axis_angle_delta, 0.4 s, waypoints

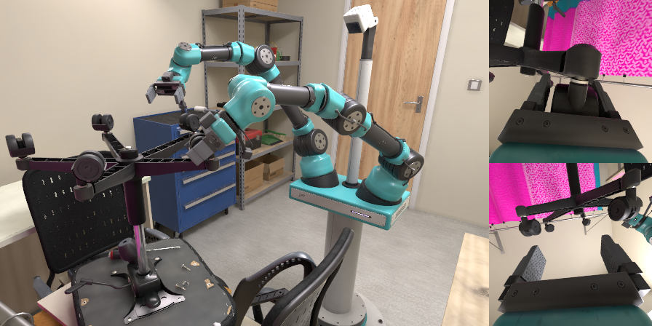R 709 -421 1279, 77 45 -45, -50 86 1, 94. L 902 -37 1199, 63 -46 -62, 59 81 0, 63. Camera 1364 525 1415, -71 -62 -32, -65 76 0

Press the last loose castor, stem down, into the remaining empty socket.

left position: 0.0 0.0 -0.1; rotation: -0.01 0.00 1.00 0.5; gripper: 1.8
